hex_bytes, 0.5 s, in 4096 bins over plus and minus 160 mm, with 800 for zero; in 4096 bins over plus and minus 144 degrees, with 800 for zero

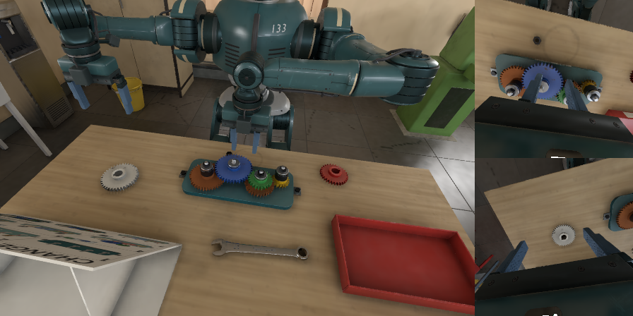R -325 320 514, 0 100 0, 99 0 -15, 110. L 31 406 466, 0 100 0, 98 0 -20, 45. Base. Camera 502, 2 69 72, 100 -3 0

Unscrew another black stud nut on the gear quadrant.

8008008008008008000005CDA727AC803801AB3973800800800
